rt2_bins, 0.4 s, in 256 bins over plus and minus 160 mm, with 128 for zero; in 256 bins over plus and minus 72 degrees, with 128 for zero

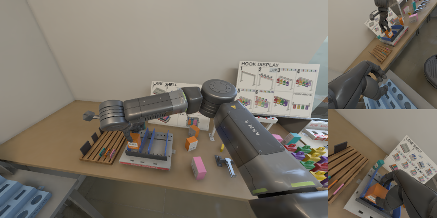R 475 -6 148, 0 -1 -100, 90 -44 0, 30, tips 15 24 124, 24 69 125, 7 69 125, -10 42 56, -22 42 52. L 305 400 207, 0 -1 -100, -70 71 0, 16, tips 14 -31 124, 24 -62 125, 6 -62 125, -10 -40 66, -22 -39 60. Base. Head -18 31. Camera 108 -25 528, 79 -27 -56, -31 -95 2

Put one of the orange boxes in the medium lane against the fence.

0 127 129 120 129 128 129 215 128 128 128 128 128 128 128 128 128 128 128 128 128 128 128 128 128 128 128 128 128 212 128 128 128 128 128 128 128 128 128 128 128 128 128 128 128 128 128 128 128 128
